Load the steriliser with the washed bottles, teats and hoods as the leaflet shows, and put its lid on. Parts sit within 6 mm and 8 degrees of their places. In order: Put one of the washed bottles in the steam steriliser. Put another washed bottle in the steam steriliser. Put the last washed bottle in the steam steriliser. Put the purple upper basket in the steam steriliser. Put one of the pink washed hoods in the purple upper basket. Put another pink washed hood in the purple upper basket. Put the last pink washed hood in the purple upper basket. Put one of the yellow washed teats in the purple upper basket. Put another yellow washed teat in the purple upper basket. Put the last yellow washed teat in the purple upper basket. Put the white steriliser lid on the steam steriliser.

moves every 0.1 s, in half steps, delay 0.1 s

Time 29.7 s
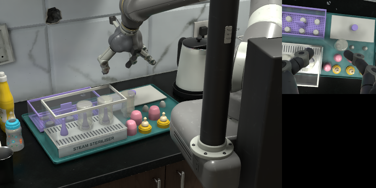C527 R488669628475589539582498557069t500453676i530624657m500545678r470625657e597582583

R531546553494464499500e543586509
R529556552495466497500e530580507
R526564545496470498500e517576507
R516560529498480499500e509562505
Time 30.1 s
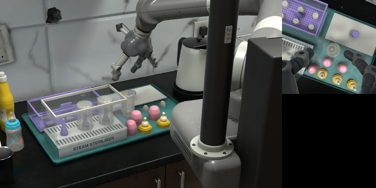C527 R494681640468591527564500577069t500453676i530624657m500545678r470625657e606599585

R509548514500490500500
R503526504
hold
hold
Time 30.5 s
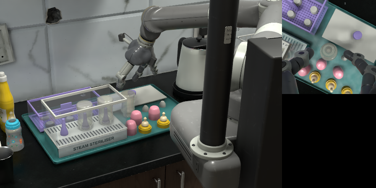C527 R496689642467591523558500581069t500453676i530624657m500545678r470625657e607609586

hold
R500516500
R500532500
R500542500
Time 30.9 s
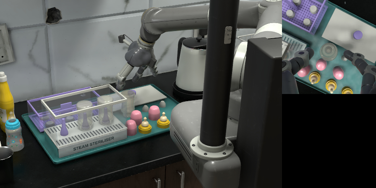C527 R496692642467591524559500581069t500453676i530624657m500545678r470625657e607609586

R500540500t500504500m500496500
R501536498t500505500m500495500e496526503
R500532500m500495500e496522503
R502520501t500505500m500495500e495512502
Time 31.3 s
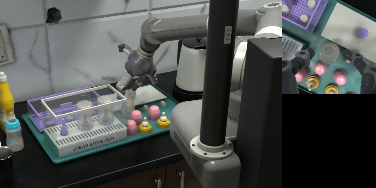C527 R496700642467591524559500581062t500456676i530624657m500541678r470625657e606614586

Rt500505500m500495500e500504500
Rt500505500m500495500
Rt500505500m500495500
Rt500501500m500498500
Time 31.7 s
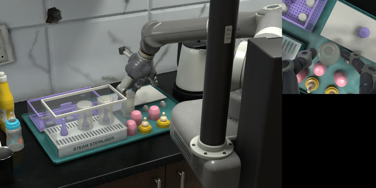C527 R496702643467591524559500581052t500461676i530624657m500537678r470625657e606616586

Rt500502500i500499502m500495499r500496503
R500496500i500497503r500494505
R500478500t500503500i500493506m500494499r500493506
R500458500r500493506e500476500
R499440497i500499501r500493506e504466497
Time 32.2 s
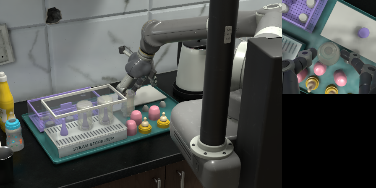C527 R496700643467591524559500581052t500461676i530619662m500536678r470620661e606615586

R497428496e498458499
R494414494i500503497r500499500e496452498
R490402490498498499500i500501499r500503498e496442495
R482404479498496499500e492438494
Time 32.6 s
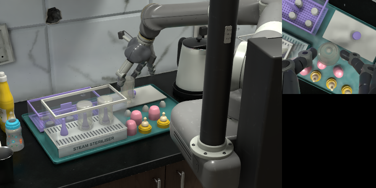C527 R495684642467591524559500581051t500461676i530616664m500535678r470613667e607606585

R472406472500496500500i500496503e488440493
R460416460500494500500e480450496
R450426449497492501500e471454498
R443442440497492501500e468464501
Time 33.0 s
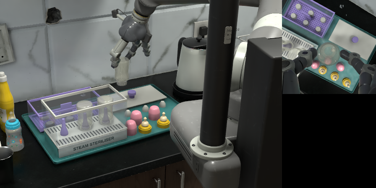C527 R489664636466591523556500583051t500461676i530614666m500535678r470615665e605593584

R437456435500490500500
R431474429499490502500
R429484428499490502500
R430494427499488502500e451492508
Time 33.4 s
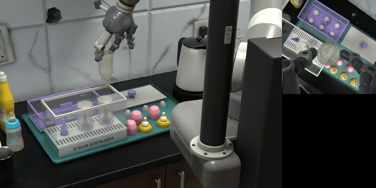C527 R475653621464591520550501586051t500461676i530612667m500535678r470615665e596585584

R430498427499488502500e450500509
R430502427499490502500e446498508
R430504427499490502500e443496506
R432508428499490502500e444500504
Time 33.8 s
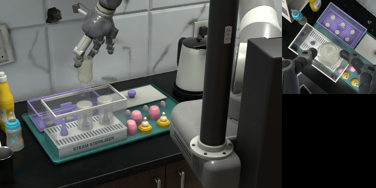C527 R460653605462591516543502590051t500461676i530612667m500535678r470615665e585583586

R438510433499490502500e446504503
R454516450499492502500
R470520471499496502500
R489514487499498502500
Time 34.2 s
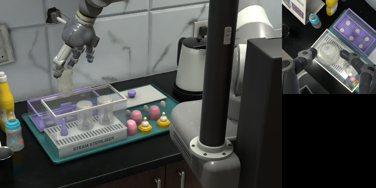C527 R446655591460591513537502593051t500461676i530612667m500535678r470615665e572583586

hold
hold
R500498500
R500504500
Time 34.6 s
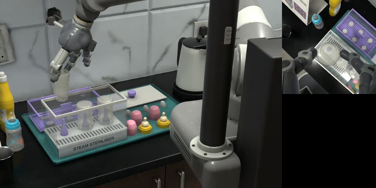C527 R445657589459591513536503593051t500461676i530612667m500535678r470615665e571584587

R500522500
R500544500
R499568502e493542512
R499584502497498501500e499556515
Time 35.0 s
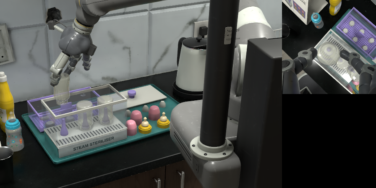C527 R445662589459591513536503593051t500461676i530612667m500535678r470615665e571587587

R500586500e493554512
R500574500e495544509
R501558498e499534506
R503544499e500528504
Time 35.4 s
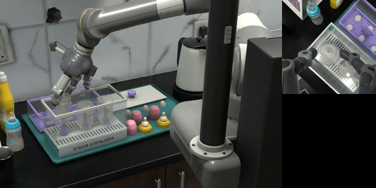C527 R444680589459591511535505594051t500461676i530612667m500535678r470615665e569598590

R502530501
R500522500
R500518500
R500516500
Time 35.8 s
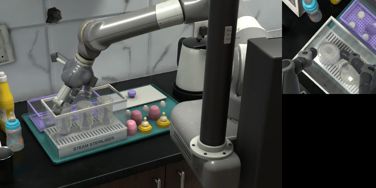C527 R445688589459591511535504594051t500461676i530612667m500535678r470615665e569603591

R500510500
hold
hold
Rt500503499m500497499r500501499
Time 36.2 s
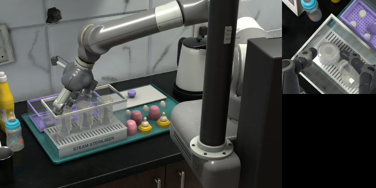C527 R444690589459591511535504594051t500461676i530612667m500535678r470615665e568604591

R502498501t500501500m500499500
R500496500t500499500m500501500r500501500
R500496500t500497500m500502500
Rt500496500m500503500
Rr500501500
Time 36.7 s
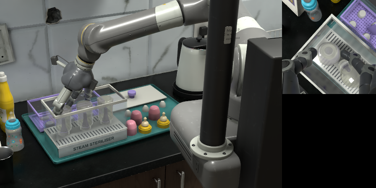C527 R444690589459591511535504594054t500460676i530612667m500537678r470614666e568603591

Rt500499500i500504497m500502500r500504497
Ri500508494r500506495
R500496500i500509492r500506495
R500478500i500507494r500505496
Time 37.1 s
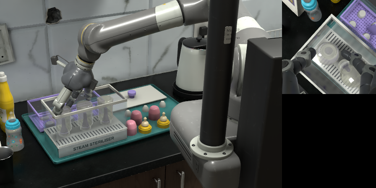C527 R445690589459591511535504594059t500458676i530616664m500539678r470617664e568603591

R500458500500502500500i500505496r500505496e502474496
R500444500504508497500r500502498e495458493
R498438504506514494500i500501499r500504496e480440487
R495444513507522490500r500504496e465430481
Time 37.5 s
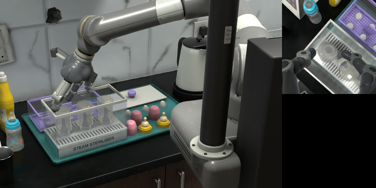C527 R445682589460591513538503592059t500458676i530624658m500540678r470621660e568598590

R492452528509528487500t500499500i500501499m500502500e449434477
R490472544508530484500e442452478
R490490558508530486500e438472480
R486510572508530486500e434492483
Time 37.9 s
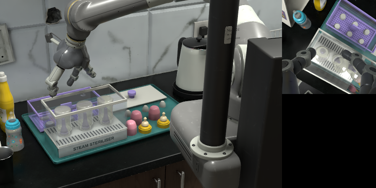C527 R443672595472593525555494583060t500457676i530625657m500541678r470621661e559584586

R485526583508530486500e428512486
R483540586508530486500e425530487
R485548587506528485500e425546487
R486554586505526487500e423558486
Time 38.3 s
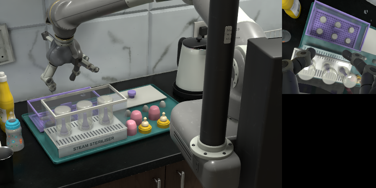C527 R441675611486593533570485570061t500457676i530625657m500541678r470621661e544587583

R486560581504524488500e424564482
R489568571506522489500e428572478
R491572559505518491500
R495562536503510495500
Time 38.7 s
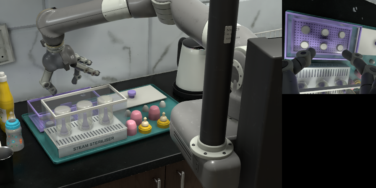C527 R438688629503593536580476555061t500457676i530625657m500541678r470621661e527601579

R498546517503504499500
R501526507
hold
hold
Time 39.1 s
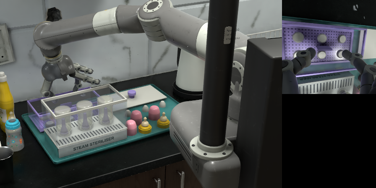C527 R437700636509593536583473548061t500457676i530625657m500541678r470621661e520611575

hold
R500516500
R500532500
R498542499501500498500
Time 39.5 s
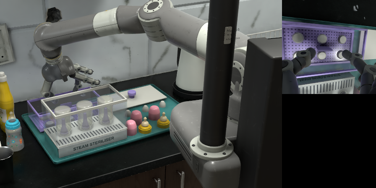C527 R437700636509592537583473548061t500457676i530625657m500541678r470621661e520611575

R500542500t500505500m500495500r500504496
R500538500
R502530501t500505500m500495500
R500516500502500501500t500505500m500494500
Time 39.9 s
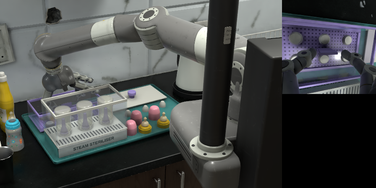C527 R437709636510592537583472548057t500459676i530625657m500539678r470621661e518617574

Rt500506500m500494500
Rt500506500m500494500
R501500498t500506500m500494500
Rt500502499m500497499
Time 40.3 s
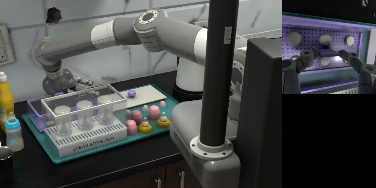C527 R437712636509592538583472548044t500465676i530625657m500532679r470620661e517618574

Rt500504499i500497503m500492498r500503497
R500498500t500507498i500493506m500488496r500499501
R500480500t500508498i500493506m500487496r500495504
R500458500t500509498i500492506r500493505
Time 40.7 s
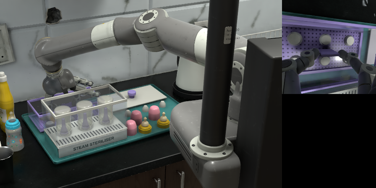C527 R437712636509592538583472548042t500466676i530624658m500531678r470619662e518618574

R500436500i500492506r500493505
R503424499i500492506r500493505
R505412496i500492505r500492505
R506404492i500492505
